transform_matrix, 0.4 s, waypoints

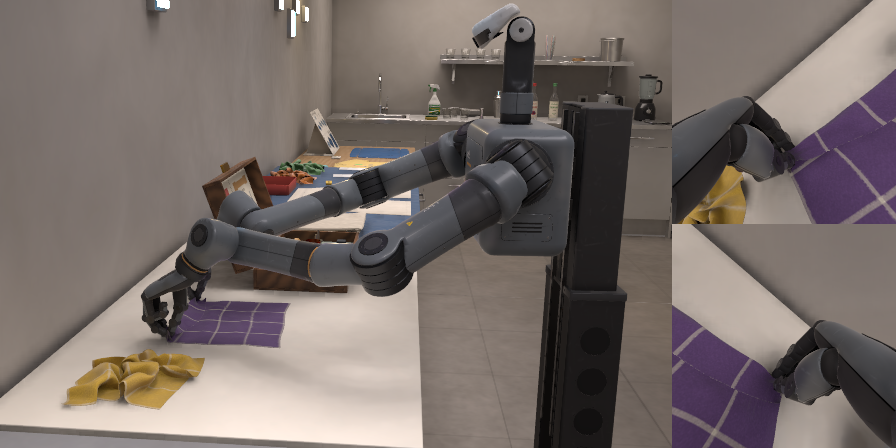R 736 -108 878, 1 1 -100, 100 -2 1, 0, tips 16 40 123, 24 51 125, 6 51 123, -13 42 59. L 742 125 877, 0 -2 -100, -99 12 0, 0, tips 17 -40 123, 24 -54 125, 6 -51 122, -13 -42 59. Base. Camera 372 1586 1415, 2 -98 -21, -100 -3 1
right matrix: 0.016 1.000 0.008 0.736 1.000 -0.016 0.010 -0.108 0.010 0.007 -1.000 0.878; gripper: 0.000; thumb: 0.016 0.040 0.123; index: 0.024 0.051 0.125; middle: 0.006 0.051 0.123; ring: -0.013 0.042 0.059
left matrix: -0.118 -0.993 -0.005 0.742 -0.993 0.118 -0.019 0.125 0.020 0.003 -1.000 0.877; gripper: 0.000; thumb: 0.017 -0.040 0.123; index: 0.024 -0.054 0.125; middle: 0.006 -0.051 0.122; ring: -0.013 -0.042 0.059
base: 0.000 0.000 0.000

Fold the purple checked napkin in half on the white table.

right matrix: 0.017 1.000 0.007 0.736 1.000 -0.017 0.011 -0.108 0.011 0.007 -1.000 0.878; gripper: 0.029; thumb: 0.017 0.024 0.123; index: 0.026 0.070 0.125; middle: 0.006 0.071 0.125; ring: -0.013 0.040 0.067
left gripper: 0.029; thumb: 0.017 -0.024 0.123; index: 0.025 -0.069 0.125; middle: 0.006 -0.070 0.124; ring: -0.013 -0.040 0.066
